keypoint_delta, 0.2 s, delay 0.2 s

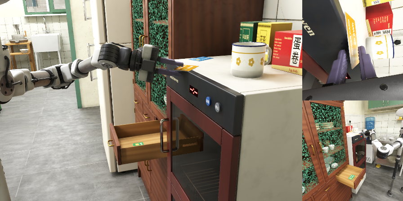R 82 179 845, 98 20 -7, 20 -98 -1, 20. Camera 641, -1 32 95, 100 3 0

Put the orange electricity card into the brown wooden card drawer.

R500484500502493500499507500
